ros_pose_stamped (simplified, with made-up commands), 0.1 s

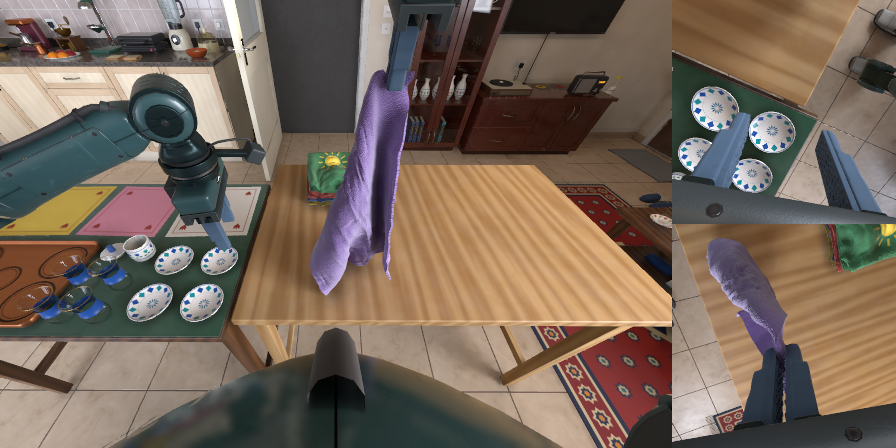R 465 -76 1277, 28 1 -96, 96 2 28, 5. L 414 196 1051, 5 0 -100, -98 -18 -5, 54. Base. Head 0 45. Camera 111 0 1367, 71 0 -71, 0 -100 0
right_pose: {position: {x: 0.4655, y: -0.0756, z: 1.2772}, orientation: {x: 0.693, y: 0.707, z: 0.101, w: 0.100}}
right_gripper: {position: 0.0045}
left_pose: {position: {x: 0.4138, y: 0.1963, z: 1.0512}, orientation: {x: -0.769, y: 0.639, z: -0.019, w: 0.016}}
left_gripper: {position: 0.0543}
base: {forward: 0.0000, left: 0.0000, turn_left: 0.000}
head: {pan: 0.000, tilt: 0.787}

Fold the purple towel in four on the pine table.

right_pose: {position: {x: 0.4654, y: -0.0756, z: 1.2972}, orientation: {x: 0.692, y: 0.708, z: 0.102, w: 0.100}}
right_gripper: {position: 0.0000}
left_pose: {position: {x: 0.4138, y: 0.1963, z: 1.0706}, orientation: {x: -0.769, y: 0.639, z: -0.019, w: 0.016}}
base: {forward: 0.0001, left: 0.0000, turn_left: 0.000}
